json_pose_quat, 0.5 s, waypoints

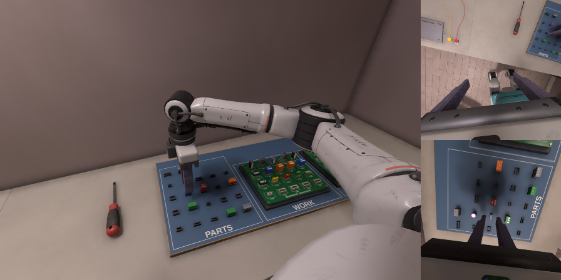R 505 -304 62, 0 0 -100, -91 41 0, 30. L 350 129 394, 0 0 -100, 0 -100 0, 128. Base. Head -42 34. Camera 135 -60 525, 61 -56 -57, -68 -74 0
{"right": {"position": [0.505, -0.304, 0.062], "rotation": [0.000, -0.542, 0.840, -0.001], "gripper": 0.030}, "left": {"position": [0.350, 0.129, 0.394], "rotation": [0.000, 1.000, 0.000, 0.000], "gripper": 0.128}, "base": [0.000, 0.000, 0.000], "head": [-0.741, 0.601]}

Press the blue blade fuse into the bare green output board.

{"right": {"position": [0.505, -0.304, 0.033], "rotation": [0.001, -0.542, 0.840, -0.001]}, "head": [-0.740, 0.601]}
